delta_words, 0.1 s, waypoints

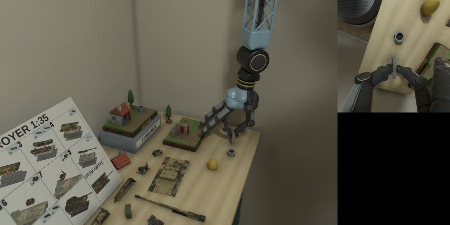R 232 559 910, -13 99 1, -99 -13 4, 2, tips 0 -13 175, 30 110 169, 0 13 178, -30 110 168. Camera 610, -1 47 88, 100 1 0

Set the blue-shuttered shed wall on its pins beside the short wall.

R up 8 away 1 tipaway 0 close 2t500522489i500500500m500468482r500495503
